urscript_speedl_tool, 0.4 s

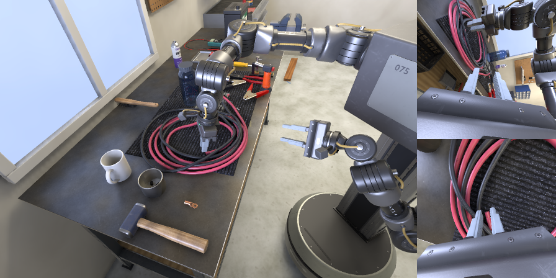R -74 595 584, -20 98 -4, -22 0 97, 18. L 206 510 537, -78 19 59, 16 -85 49, 33. Camera 646, -6 69 72, 100 9 0

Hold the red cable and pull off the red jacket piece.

speedl(in_tool([-0.026, 0.008, 0.044, 0.00, 0.00, 0.01]), a=5) # right
rq_move(213) # right
speedl(in_tool([0.000, 0.000, 0.000, 0.00, 0.00, 0.00]), a=5) # left
rq_move(178) # left
